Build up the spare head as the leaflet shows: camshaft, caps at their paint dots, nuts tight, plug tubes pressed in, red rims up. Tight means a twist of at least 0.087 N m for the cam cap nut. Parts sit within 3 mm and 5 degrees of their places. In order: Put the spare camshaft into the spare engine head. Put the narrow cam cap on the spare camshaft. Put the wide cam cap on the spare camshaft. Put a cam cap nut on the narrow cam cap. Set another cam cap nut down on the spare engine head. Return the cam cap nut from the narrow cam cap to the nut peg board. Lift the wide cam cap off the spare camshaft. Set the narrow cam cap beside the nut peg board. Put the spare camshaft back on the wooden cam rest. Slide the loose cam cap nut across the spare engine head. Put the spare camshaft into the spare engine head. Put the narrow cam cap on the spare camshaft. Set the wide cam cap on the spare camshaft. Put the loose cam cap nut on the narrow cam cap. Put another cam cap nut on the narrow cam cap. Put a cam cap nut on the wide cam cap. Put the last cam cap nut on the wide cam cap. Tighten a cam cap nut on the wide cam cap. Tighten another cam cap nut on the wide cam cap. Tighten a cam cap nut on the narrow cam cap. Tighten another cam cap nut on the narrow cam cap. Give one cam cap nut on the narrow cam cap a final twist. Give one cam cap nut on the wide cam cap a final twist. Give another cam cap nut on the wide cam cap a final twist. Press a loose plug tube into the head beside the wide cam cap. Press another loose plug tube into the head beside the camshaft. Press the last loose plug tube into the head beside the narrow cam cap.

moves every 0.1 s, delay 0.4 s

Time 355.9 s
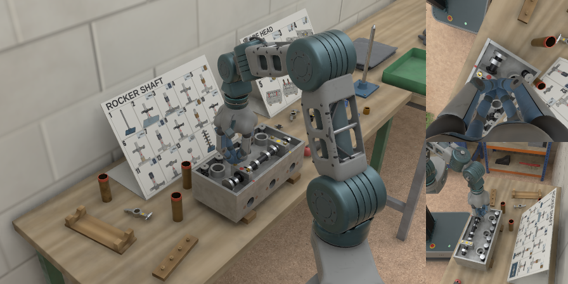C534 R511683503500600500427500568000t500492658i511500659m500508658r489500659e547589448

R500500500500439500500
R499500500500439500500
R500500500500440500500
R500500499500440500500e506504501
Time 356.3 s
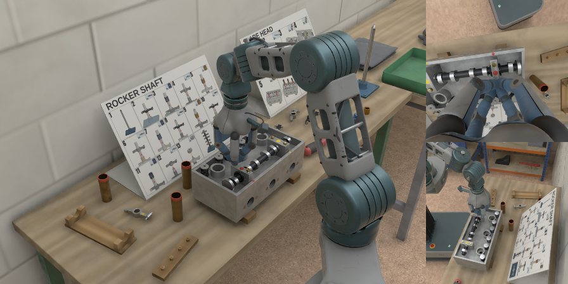C534 R511683503500600500403500474000t500492658i511500659m500508658r489500659e549590449

R500500499500439500500
R501501500500443500500
R500509500500464500500
R500515500500491500500
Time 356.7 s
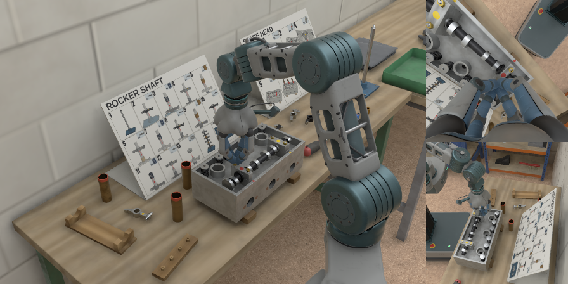C534 R511683504500600500450500414000t500492658i511500659m500508658r489500659e550591449

R500511500501523500500
R500508500500548500500t500509495i484500491m500487493r516500491
R500508500499559500500t500507497i488500494m500491496r512500494
R500508500499562500500
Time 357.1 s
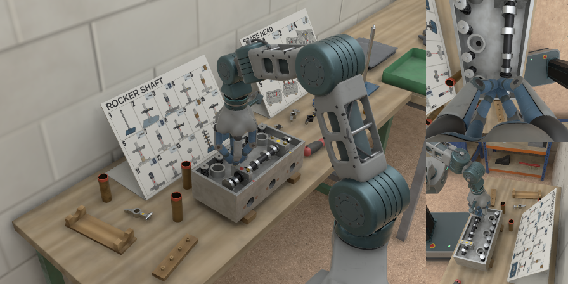C534 R511685504500600500512500401000t500492658i511500659m500508658r489500659e551592450

R500508499499562500500m500491495
R500508499499562500500e497501502
R500508499499562500500e497501502
R500508499499562499500e495501502
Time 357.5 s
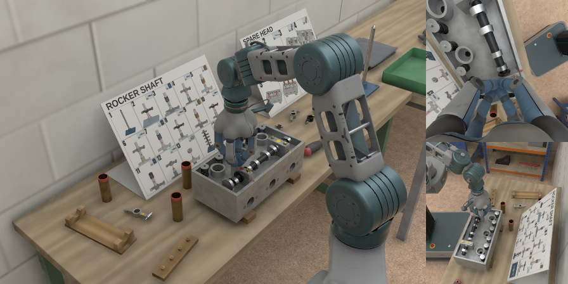C534 R511685504500600501448501414000t500492658i512500659m500508658r489500659e549591450

R499508499499561499500
R499508500499561500500t500505497i490500495m500489495r512500494
R500508500499562500500t500505497i491500495m500489495r511500494
R500508500499562500500
